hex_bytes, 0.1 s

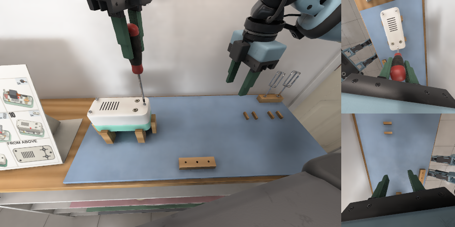R 185 220 307, 0 100 0, 26 -1 -97, 52. L -80 117 293, -1 100 1, 41 0 91, 31. Base. Head -15 48. Camera 428, 0 74 67, 100 0 0

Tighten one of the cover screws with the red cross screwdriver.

8008008008008008008738008028217F9803988D68800800800800800
